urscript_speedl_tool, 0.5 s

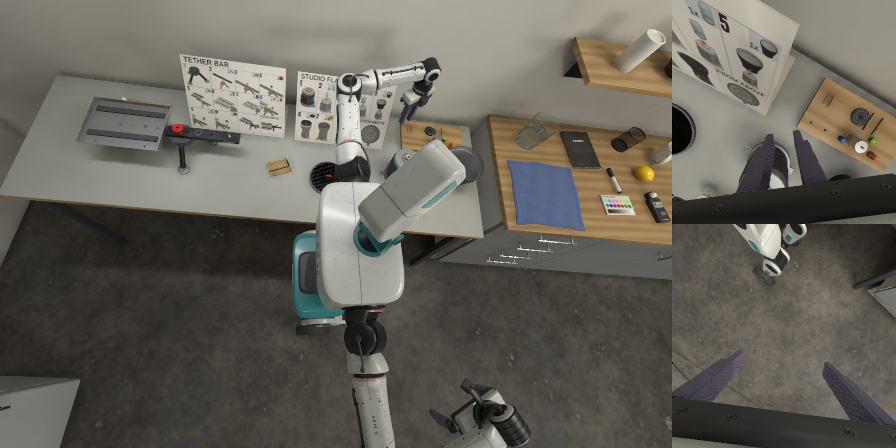R 465 965 -178, 0 100 0, 88 0 47, 128. L 426 1011 878, 0 100 0, 83 0 56, 31. Base. Camera 1218, 12 93 35, 99 -12 0

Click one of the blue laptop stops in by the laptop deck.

speedl(in_tool([0.000, 0.002, 0.000, 0.00, 0.00, 0.00]), a=5) # right
rq_move(0) # right
speedl(in_tool([0.002, -0.002, -0.001, 0.00, 0.00, 0.00]), a=5) # left
rq_move(194) # left
set_base([0.109, -0.005, -0.176])
